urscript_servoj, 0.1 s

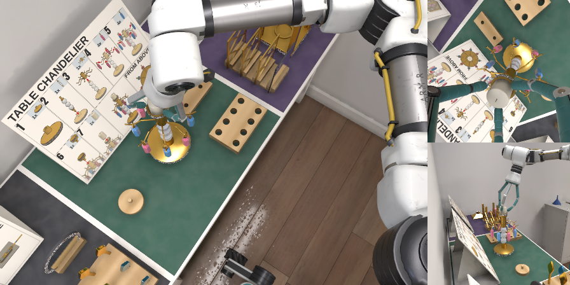R joints 84 66 -84 109 -109 79 114, 545 -303 279, 34 -6 -94, -30 94 -17, 47, tips 0 -29 199, 26 16 199, -26 15 199. Torso joints 496. Base. Camera 227 -51 1078, 19 -28 -94, -84 -54 -1
servoj([1.4644, 1.1593, -1.4690, 1.9023, -1.8980, 1.3816, 1.9970])
rq_move(187)
set_thumb([0.000, -0.029, 0.199])
set_index([0.026, 0.016, 0.199])
set_middle([-0.026, 0.015, 0.199])
set_torso([0.496])
set_base([0.000, 0.000, 0.0000])

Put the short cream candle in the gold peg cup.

servoj([1.4653, 1.1590, -1.4683, 1.9029, -1.8976, 1.3826, 1.9974])
rq_move(175)
set_thumb([0.000, -0.033, 0.199])
set_index([0.029, 0.017, 0.199])
set_middle([-0.030, 0.017, 0.199])
set_base([0.000, 0.000, 0.0004])
